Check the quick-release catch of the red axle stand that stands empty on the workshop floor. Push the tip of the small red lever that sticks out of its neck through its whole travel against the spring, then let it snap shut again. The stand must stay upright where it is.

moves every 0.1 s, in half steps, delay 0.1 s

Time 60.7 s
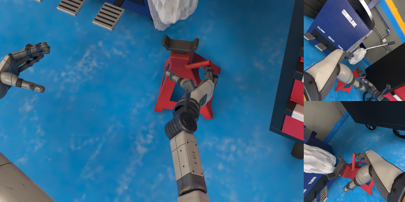C563 R483792412460534585589535528096t515488623i522606624m504606625r487607622l472604602e485756299 L394754399600507501501504400096t515512623i521394624m504394625r487393622l472396602e366767312

R503500474500498498500
R503492456
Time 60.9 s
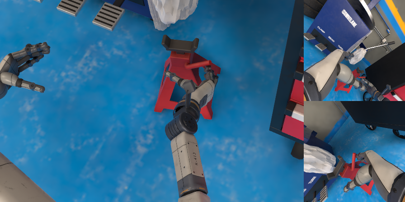C563 R483793411460534585589535528096t515488623i522606624m504606625r487607622l472604602e487758296 L394754399600507501501504400096t515512623i521394624m504394625r487393622l472396602e366767312

R502482431
R503470413e542526415
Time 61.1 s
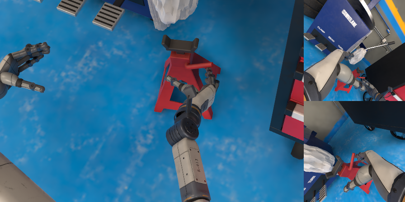C563 R483790403460534585589535529096t515488623i523604625m504606625r487607622l472604602e490761288 L394754399600507501501504400096t515512623i521394624m504394625r487393622l472396602e366767312

R504466407i498501500e546518413
R503460413i498502499e540510420
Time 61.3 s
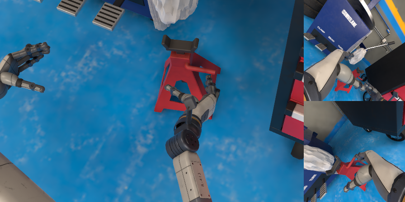C563 R484787395460534585589534529096t515488623i523604625m504606625r487607622l472604602e495763279 L394754399600507501501504400096t515512623i521394624m504394625r487393622l472396602e366767312

R502462429e531504437
R504470452
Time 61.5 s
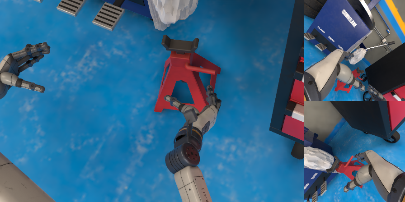C563 R484783386460534585589534529096t515488623i522604625m504606625r487607622l472604602e498764272 L394754399600507501501504400096t515512623i521394624m504394625r487393622l472396602e366767312

R503484474
hold
